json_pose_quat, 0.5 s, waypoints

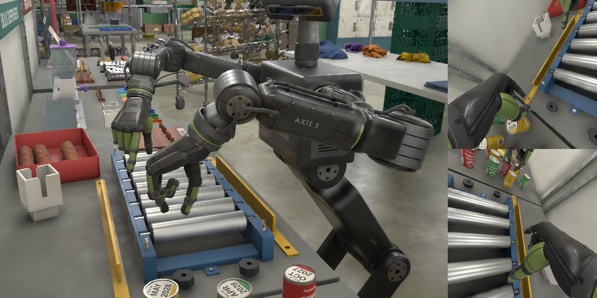R 493 111 1086, -1 -1 -100, 50 87 -1, 72, tips 15 -12 123, 15 106 124, 6 44 75, -10 40 66, -21 39 59. L 482 443 1114, 0 0 -100, -87 49 -1, 10, tips 15 -29 124, 15 -64 125, 6 -44 74, -10 -41 66, -22 -39 60. Base. Camera 623 1147 1457, -29 -90 -32, -95 31 0
{"right": {"position": [0.493, 0.111, 1.086], "rotation": [0.005, -0.256, -0.967, 0.005], "gripper": 0.072, "thumb": [0.015, -0.012, 0.123], "index": [0.015, 0.106, 0.124], "middle": [0.006, 0.044, 0.075], "ring": [-0.010, 0.040, 0.066], "little": [-0.021, 0.039, 0.059]}, "left": {"position": [0.482, 0.443, 1.114], "rotation": [0.001, -0.506, 0.862, -0.002], "gripper": 0.010, "thumb": [0.015, -0.029, 0.124], "index": [0.015, -0.064, 0.125], "middle": [0.006, -0.044, 0.074], "ring": [-0.010, -0.041, 0.066], "little": [-0.022, -0.039, 0.060]}, "base": [0.000, 0.000, 0.000]}

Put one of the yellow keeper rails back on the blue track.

{"right": {"position": [0.500, 0.100, 1.083], "rotation": [0.001, -0.297, -0.955, 0.000], "gripper": 0.047, "thumb": [0.015, 0.007, 0.125], "index": [0.015, 0.088, 0.126], "middle": [0.006, 0.044, 0.074], "ring": [-0.010, 0.040, 0.065]}, "left": {"position": [0.490, 0.435, 1.109], "rotation": [0.002, -0.521, 0.854, -0.005], "gripper": 0.001, "thumb": [0.016, -0.037, 0.122], "index": [0.016, -0.057, 0.123], "middle": [0.006, -0.044, 0.073], "ring": [-0.010, -0.041, 0.065], "little": [-0.021, -0.039, 0.059]}}
